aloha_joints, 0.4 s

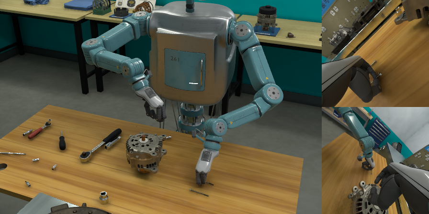R joints 87 24 -82 93 78 -56 3, 515 12 200, 0 1 -100, 42 91 1, 5, tips 18 33 106, 18 62 108, 6 44 74. L joints 45 36 -56 86 23 -57 49, 571 225 -1, 0 0 -100, -100 0 0, 0, tips 17 -38 105, 19 -51 108, 7 -44 63. Torso joints 288. Base. Camera 1671 512 958, -81 -33 -48, -38 93 -1
[0.792, 0.621, -0.983, 1.494, 0.400, -1.001, 0.851, 0.00, 0.017, -0.038, 0.105, 0.019, -0.051, 0.108, 0.007, -0.044, 0.063, 1.510, 0.419, -1.436, 1.616, 1.364, -0.978, 0.046, 0.05, 0.018, 0.033, 0.106, 0.018, 0.062, 0.108, 0.006, 0.044, 0.074, 0.288, 0.000, 0.000, 0.000]

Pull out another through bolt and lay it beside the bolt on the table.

[0.788, 0.617, -0.983, 1.484, 0.394, -0.991, 0.852, 0.00, 0.019, -0.046, 0.102, 0.021, -0.042, 0.101, 0.007, -0.044, 0.063, 1.510, 0.419, -1.436, 1.616, 1.364, -0.978, 0.047, 0.05, 0.018, 0.032, 0.106, 0.018, 0.061, 0.108, 0.006, 0.043, 0.074, 0.288, 0.000, 0.000, 0.000]
